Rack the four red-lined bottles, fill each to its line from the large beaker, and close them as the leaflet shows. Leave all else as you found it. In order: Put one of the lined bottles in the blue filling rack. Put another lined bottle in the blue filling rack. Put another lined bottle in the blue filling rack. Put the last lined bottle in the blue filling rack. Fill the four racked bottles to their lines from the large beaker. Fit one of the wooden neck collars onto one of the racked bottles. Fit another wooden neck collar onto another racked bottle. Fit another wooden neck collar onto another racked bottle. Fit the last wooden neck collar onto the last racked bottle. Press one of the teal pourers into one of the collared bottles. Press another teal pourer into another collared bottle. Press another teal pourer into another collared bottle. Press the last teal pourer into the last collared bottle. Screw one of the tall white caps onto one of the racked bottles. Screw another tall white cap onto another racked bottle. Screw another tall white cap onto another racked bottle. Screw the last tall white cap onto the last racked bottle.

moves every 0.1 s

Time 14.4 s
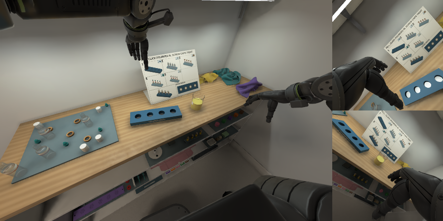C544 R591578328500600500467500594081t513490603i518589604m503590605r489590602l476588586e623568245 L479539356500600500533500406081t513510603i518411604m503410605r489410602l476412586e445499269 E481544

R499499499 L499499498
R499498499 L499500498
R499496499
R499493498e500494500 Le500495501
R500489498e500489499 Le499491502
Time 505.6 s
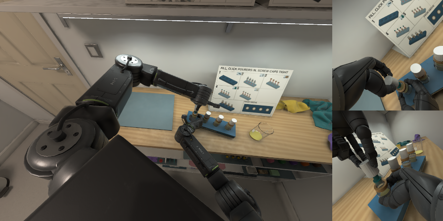C553 R546643349502545589600500498029t512517604i520558605m505559605r491536547l482535543e555614245 L546622351500600500469500405019t513479604i520449605m506446605r491464547l482465543e466559341 E536552

L500507499e504497500
L500507499e504497500
L500507498e504497500
L501507498e504497500
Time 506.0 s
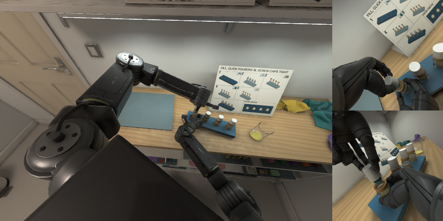C553 R546643349502545589600500498029t512517604i520558605m505559605r491536547l482535543e555614245 L546625351500600500468500405019t513479604i520449605m506446605r491464547l482465543e466557341 E536552

L500507498e504498500
L500507499e504498500
L500508499e504498500
L500507499
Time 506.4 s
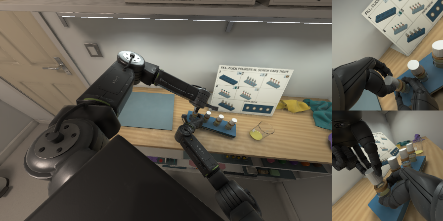C553 R546642349502545589600500498029t512517604i520558605m505559605r491536547l482535543e555614245 L546627351500600500468500405019t513479604i520449605m506446605r491464547l482465543e467556341 E536552

L500506498
hold
hold
L500501499
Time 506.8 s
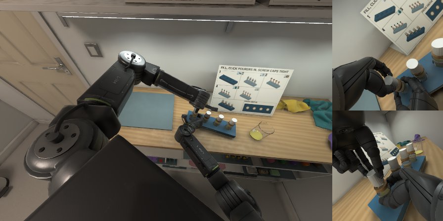C553 R546642349502545589600500498029t512517604i520558605m505559605r491536547l482535543e555614245 L546628351500600500468500405019t513479604i520449605m506446604r491464547l482465543e468556341 E536552

hold
Lt501478493i498509497m499512494
L500500499t501475492i498510497m499513494
L500500499500501501500t501474491i498511497m499514494
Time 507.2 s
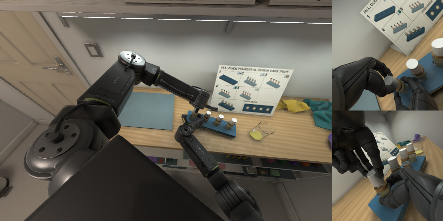C553 R546642349502545589600500498029t512517604i520558605m505559605r491536547l482535543e555614245 L546628351500600500468500405019t513479604i520449605m505447604r491464547l482465543e468556341 E536552

L500500499500504501500t501475491i498510496m499513494
L500500499500514500500t501476492i498510496
L500501499500533500500e478491502
L499501499500550500500i498509497m500512494
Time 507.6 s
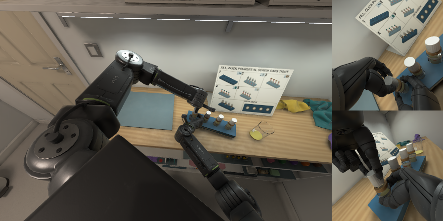C553 R546642349502545589600500498029t512517604i520558605m505559605r491536547l482535543e555614245 L546628351500600499457499410018t513479604i520449605m504447604r491464547l482465543e466556341 E536552

L499501499500563500500t500477492m500512495
Re500498500 L499501498500564499500i499509497m500511495e478479501
L499500499500558499500
L499500500500550498500
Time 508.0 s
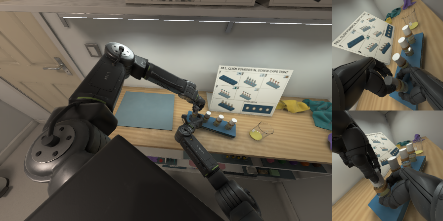C553 R546643350502545589600500498029t512517604i520558605m505559605r491536547l482535543e555614245 L546629350498600499412498453018t514479604i520449605m505447604r491464547l482465543e459550342 E536552

L500500501500545498500e505483499
Re500499501 L500500502500542498500t499478493
L501500502500542498500
L501500502500543498500
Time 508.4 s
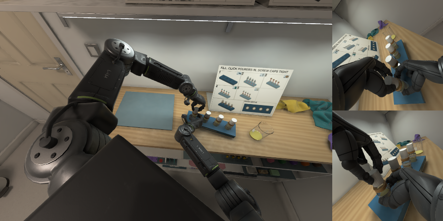C553 R546643350502545589600500498029t512517604i520558605m505558605r491536547l482535543e555614245 L546629351498600500400498503019t514479604i520449605m505447604r491464547l482465543e459548342 E536552

L500500500500551498500
L500500499499559498500
L500501498499566498500e538534496
L501501498498568498500
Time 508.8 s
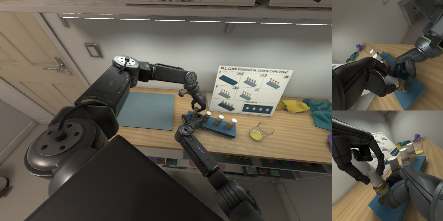C553 R546643350502545589600500498029t513517604i520558605m505558605r491536547l482535543e555614245 L546629351498600501419498559019t514479604i520449605m505447604r491464547l482465543e463560341 E536552

L501500497498554498500t498478493
hold
hold
L500500499500506500500
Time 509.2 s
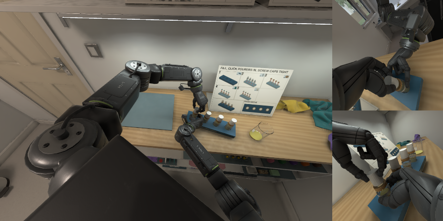C553 R546643350502545589600500498029t513517604i520559605m505558605r491536547l482535543e555614245 L546629351500600499446501584019t513479604i520449605m505447604r491464547l482465543e473564339 E536552

hold
hold
hold
Rt500530490i499485496m499485494r500501500 L500499498500500500500
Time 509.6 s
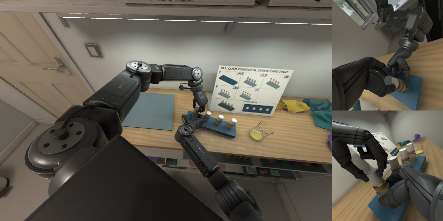C553 R546643350502545589600500498029t513517604i520559605m505559605r491536547l482535543e555614245 L546629351500600499447500585019t513479604i520449605m505447604r491464547l482465543e474564339 E536552

hold
hold
hold
hold
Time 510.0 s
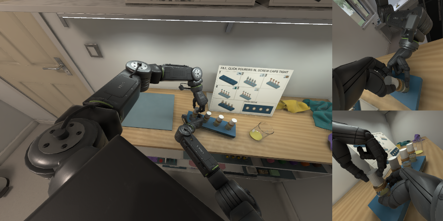C553 R546643349502545589600500498029t513517604i521559605m505559605r492536547l482535543e555614245 L546629351500600499447501585019t513479604i520449605m505447604r491464547l482465543e473564339 E536552

hold
hold
hold
hold
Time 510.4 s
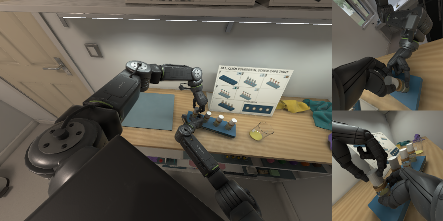C553 R546643349502545589600500498029t513517604i521559605m505559605r492536547l482535543e555614245 L546629351500600499447501585019t513479604i520449605m505447604r491464547l482465543e473564339 E536552

L500500499501496500500t498487497i499505499m500506498
L501501499501488500500t500499500i500501500m500501500
L500501499501468500500t500501500i500499500m500499500
Rt499530490 L500501500501449501500t500501500i500499500m500499500e459488505
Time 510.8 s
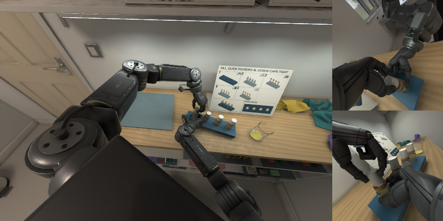C553 R546643350502545589600500498029t513517604i521558605m505559605r492536547l482535543e555614245 L546629351499600500433499574022t513481604i520447605m505445604r491464547l482465543e470563340 E536552

L499501500501436501500t500502500i500498500m500498500
L500500499500431500500t500502500i500498500m500498500e465465504
L501499497500436498500t500504500i499493500m500495500r500500501l500500501
L501498496500444497500t500502500i499493500r500502505l500502505e495454501
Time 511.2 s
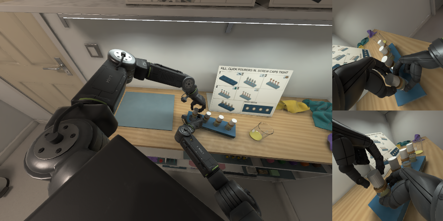C553 R546643349502545589600500498029t511517604i521558605m505559605r492536547l482535543e555614245 L546630352497600501401497514030t512484604i520441605m505441604r491464547l482465543e460555341 E536552

L500498495499451497500r500501504l500501504e502466500
L500498495499453498500t500499500i500498500m500498501r501502504l501502503e501487500
Re499500501 L500499496499446499500r501502503l501501502e498509500
Re499499502 L501498498501435499500i500501500r500501503l501501502e504522500
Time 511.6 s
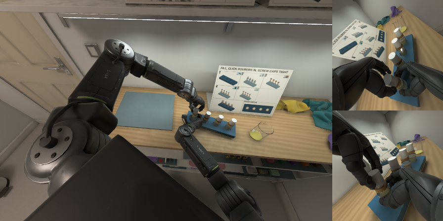C553 R546643349502545589600500498029t511517604i521558605m505559605r492536547l482535543e555614245 L545630350497600498407496463033t512483604i520438605m505438605r492467553l482468548e459548341 E536552

L503497501502426498500
L503496501504426498500l500500501e528522499
Rt503530490 L502496501503439498500r500500501l500500501e530516498
L500497499503457499500
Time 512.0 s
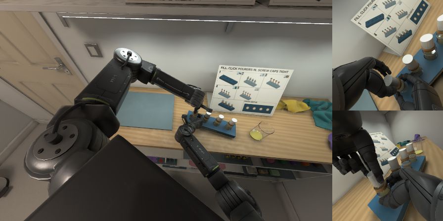C553 R546642349502545589600500498029t512517604i521558605m505558605r492536547l482535543e555614245 L546629351500600499454499411032t512483604i520439605m505438605r492467555l482468549e465554341 E536552

L499498499
Lr500499501
hold
L500499499500498500500
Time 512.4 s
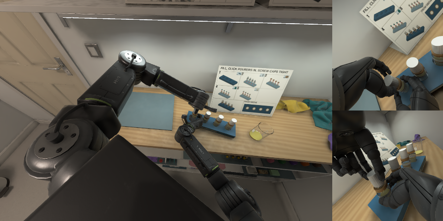C553 R546643349502545589600500498029t512517604i521558605m505559605r492536547l482535543e555614245 L545629351500600500467500405032t512483604i520439605m505438605r492466555l482468550e468556341 E536552

hold
hold
L500499498500501500500t500496500i500504500m500504500
L500500498500502500500t500495500i500505500m500505500
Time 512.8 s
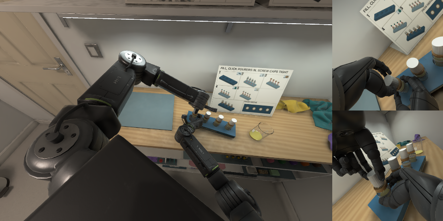C553 R546643349502545589600500498029t512517604i521558605m505559605r492536547l482535543e555614245 L545629351500600500468500405028t512481605i520441606m505440606r492466556l482468550e468556341 E536552

L500500499500503500500t500495500i500506500m500505500
L500499499500503500500t500501500i500506500m500505500
L500499499500503500500t500501500i500506500m500505500
L500499499500507500500i500501500m500506500
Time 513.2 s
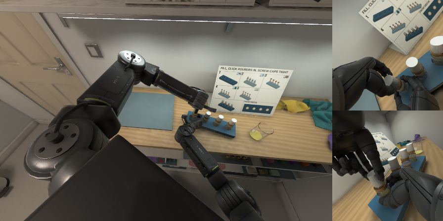C553 R546643349502545589600500498029t512517604i521558605m505558605r492536547l482535543e555614245 L545629351500600499465499406023t513482605i520446606m505446606r492466556l482468550e468556341 E536552

L500500499500523500500t500493499i500503499m500502499
L500500499500542500500t501483496i499506498m500505497r500500498l500499499e474490502
L499500498500557500500t502476493i498510497m500508496l501500498
Re500500501 L499500498500564500500t502475491i498512495m500510495r500500497l501500498e476479501
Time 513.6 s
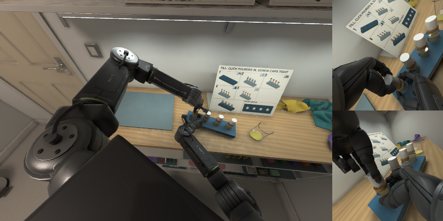C553 R546642349502545589600500498029t512517604i521558605m505558605r492536547l482535543e555614245 L545629351499600499430498428019t514479604i520446606m505447605r492466554l482467548e462554342 E536552

L499499498500559499500t501477492l501500498
Rt503531489i497486495 L500499499500551498500r500500498l500500498
L500499499500544498500i498513496r500500498l500500498
L501499500500540498500r500500498l500500498e507490500
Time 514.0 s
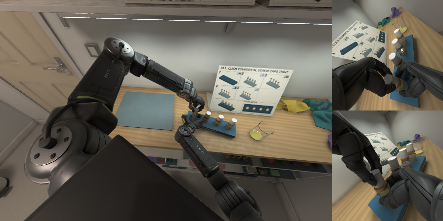C553 R546643349502545589600500498029t512516604i519558605m505558605r492536547l482535543e555614245 L545630350498600499403498476019t514478604i520446605m505446605r492466551l482467546e459547341 E536552

Re500499501 L501498501500540499500e497514500
L501498501500541499500t500479493r500500498l500499498
L500499500500545498500
L500499498499553498500
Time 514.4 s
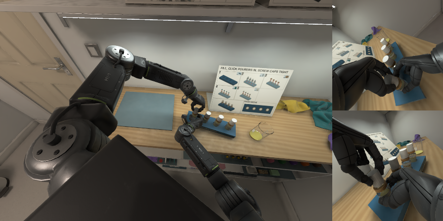C553 R546643349502545589600500498029t512517604i519558605m505558605r492536547l482535543e555614245 L545630351498600501402498519019t514478604i520446605m505446605r492466549l482466544e459552341 E536552

L500499498499560498500r500499498l500499499
L500499498498566499500e543529495
L501499497498564498500
L501498497498548498500
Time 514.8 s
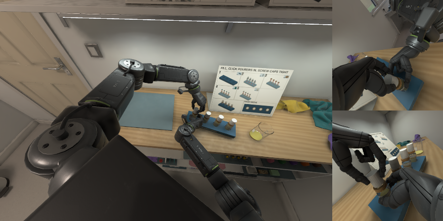C553 R546643350502545589600500498029t512516604i519558605m505558605r492536547l482535543e555614245 L545630351499600501434499575019t514478604i520446605m505446605r492465548l482466543e467562340 E536552

hold
Lr499499499l500499500
hold
hold
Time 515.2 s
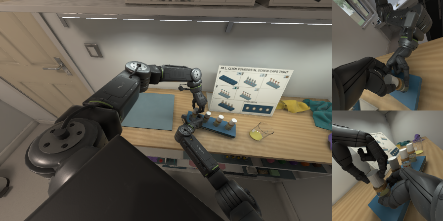C553 R546643349502545589600500498029t513517604i519558605m505558605r492536547l482535543e555614245 L545630351500600500447501585019t514478604i520446605m505446605r491464547l482465543e473564339 E536552

hold
L500499498500496501500t499485495i498510497m500508497
L500499498500488501500t500495499i500503499m500502499
L500499499501468501500t500501500i500499500m500499500e472493504
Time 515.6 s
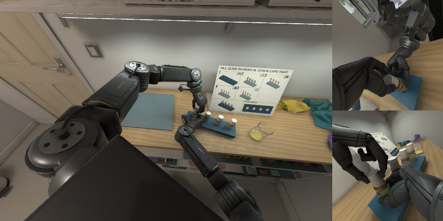C553 R546643349502545589600500498029t513517604i519558605m505558605r492536547l482535543e555614245 L545630351500600500442500581021t513479604i521446606m505445605r491464547l482465543e472564339 E536552

L499499499501449501500t500501500i500498500m500499500
L499499499501436500500t501502500i500498500m500499500e456477506
Rt501531490 L499499499500432499500t501502500i500498500m500498500
L500498498500436498500t500505500i499494500m500495500r500500501l500500501
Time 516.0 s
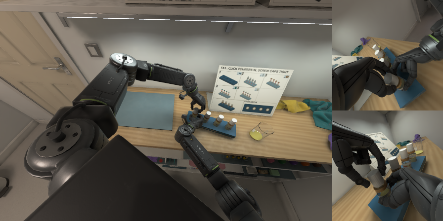C553 R546642349502545589600500498029t512517604i519558605m505558605r492536547l482535543e555614245 L545630352497600501405497530026t514481604i521441606m505442605r491464547l482465543e461558341 E536552

L500498496499444497500t499503500i499495499r500501503l500501502
L500497495499452497500i499496499l501502505e501467500
L500498494499456498500i500499500r500501505l500501503e496494500
L500499495499449499500i500501500l501502503
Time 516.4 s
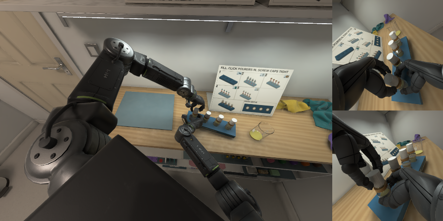C553 R546642349502545589600500498029t512516605i519558605m505558605r492536547l482535543e555614245 L545629351498600499402498479033t513483604i520437605m505438605r491466552l482466547e459547342 E536552

L501499498500439499500r500500503l501501503
L502497501502429499500
L503496502503425498500r500500502e529520499
L503496501503437498500l500500501e536512498
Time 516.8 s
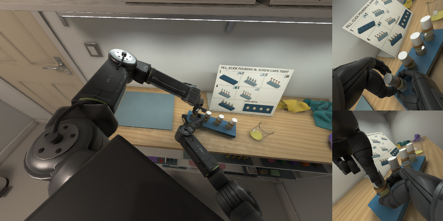C553 R546642349502545589600500498029t512516605i519558605m505558605r492536547l482535543e555614245 L545629351499600498440498420033t513484604i520438605m505438605r491466554l482467549e460555341 E536552

L502497500503454499500
L501498499502473500500
hold
hold
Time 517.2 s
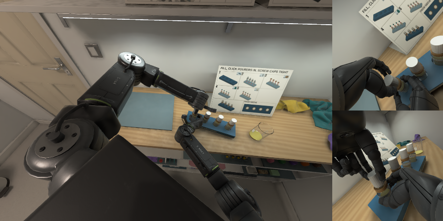C553 R546643349502545589600500498029t512516605i519558605m505558605r492536547l482535543e555614245 L545630351500600499467499406033t513484604i520438605m505438605r491466555l482467550e467557341 E536552

hold
L500499499
hold
Lt500498500i500502500m500503500
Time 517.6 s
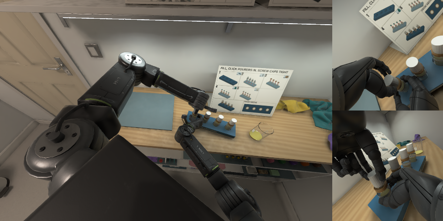C553 R546643349502545589600500498029t512516605i519558605m505558605r492536547l482535543e555614245 L545630351500600500468499405033t513483604i520438605m505438605r491466555l482467550e468557341 E536552

Lt500495500i500504500m500505500
L500499499500502500500i500504500m500505500
Lt500496500i500504500m500505500
L500499499500503500500t500501500i500504500m500505500
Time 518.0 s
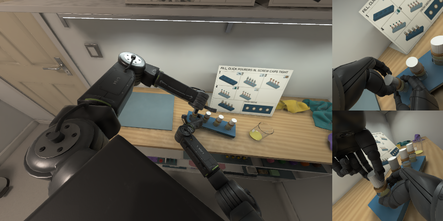C553 R546643349502545589600500498029t512516605i519558605m505558605r492536547l482535543e555614245 L545630351500600499467499406024t513480604i520443605m505444606r491466555l482467550e468557341 E536552

L500499499500503500500t500502500i500504500m500506500
L500500499500506500500i500504500m500500499
L500500498500521500500i500505500m500499499
L500500498500540500500t500498500i499500500m500502499e475490502
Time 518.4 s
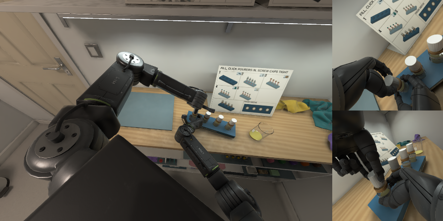C553 R546643349502545589600500498029t512516605i519558605m505558605r492536547l482535543e555614245 L545630351500600499460499408024t513483605i520446605m505445605r491466555l482467550e466557341 E536552

L500500498500556500500t500490498i499503498m500507498l500500499
L499500498500564499500t501481495i499507497m499511497r500500498l501500498e476478502
L499499498500561499500t501476492i499512496m499512495
L500498499500553498500r500500498l501500498
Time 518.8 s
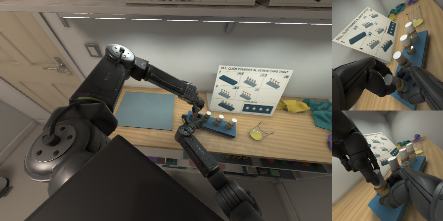C553 R546643349502545589600500498029t512516605i519558605m505558605r492536547l482535543e555614245 L545630351498600499415498447019t514479604i520446605m505447605r491466554l482467548e459551342 E536552

L500498499500546498500t501478493m500513494r500500498l501500498e505475499
L500498501500542498500r500500498e505492500
L501498501500541499500r500500498l500500498
Rt501531489i499487497m500487495 L501498501500542499500
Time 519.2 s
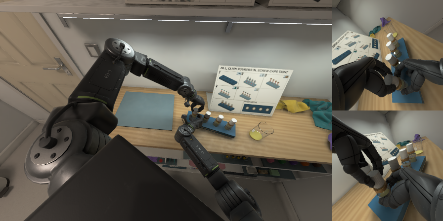C553 R545643349502545589600500498029t511516605i519557605m505558605r492536547l482535543e555614245 L545630351498600500400498497019t514479604i521447605m506447605r492466551l483467546e459547342 E536552

L501498499499546498500r500500498l500500498
L500498498499553498500
L500498498498561498500r500499498l500499498e527536497
L500499498498567498500
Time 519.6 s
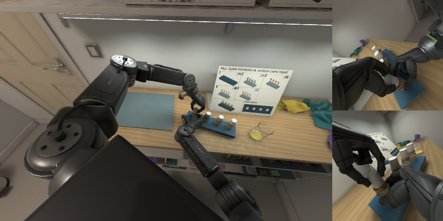C553 R546643349502545589600500498029t511516604i520557605m505558605r492536547l482535543e555614245 L545630351498600501413498550019t514479604i521447605m506447605r492466549l482467544e461559341 E536552

L501499497498564498500
L501498497498546499500r500499498l500499499
L500498497499526499500
hold
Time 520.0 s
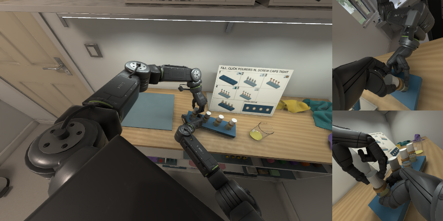C553 R545642349502545589600500498029t511516604i520558605m505558605r492536547l482535543e555614245 L545630351500600500444500583019t514479604i521447605m506448605r492465547l482466543e472564339 E536552

hold
hold
Rt502531489i498486496
L501498498500499501500t500485496i498507498m499508497
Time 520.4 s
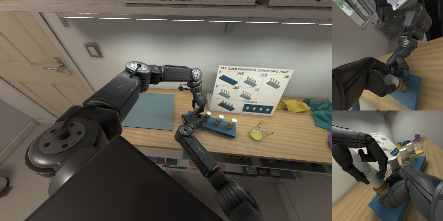C553 R546642349502545589600500498029t511517604i520558605m505558605r492536547l482535543e555614245 L545630351500600500447500585019t514479604i521447605m506448605r492465547l482466543e473564339 E536552

L500498498500495501500t500497499i499502499m500502499
L500499498500484501500t500501500i500499500m500499500
L500499499501464500500t500501500i501499500m500499500e469490505
L499499499501446500500t500502500i500498500m500498500
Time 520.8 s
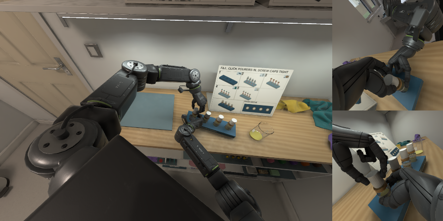C553 R545643349502545589600500498029t511517604i520558605m505559605r492536547l482535543e555614245 L545630351499600500431499572023t513481604i521445605m506445606r492465547l482466543e470564340 E536552

L499499499501435500500t501502500i500498500m500498500
L499499498500432499500t500504500i499494500m500493499r500500501l500500501e468462504
L501498497500438498500t499502500i499494500m500493499r500501505l500501504
Rt503530490m499485495 L501497497499447497500i499495500m500495500r500500504e503453501
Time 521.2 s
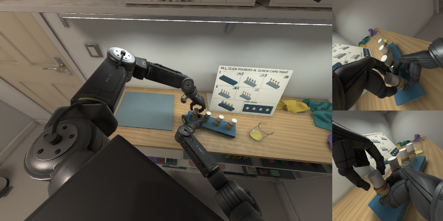C553 R546643349502545589600500498029t511517604i520558605m505559605r492536547l482535543e555614245 L545631352497600501401497512033t513484604i520438605m506438605r492465550l482466545e460554341 E536552

L500497495499455498500t499499500i499499500m500499500r500501502e505470500
L500498495498458498500r500500502l501501503e495496500
L500499496499449499500i500501500
L501499498501437499500r500500502
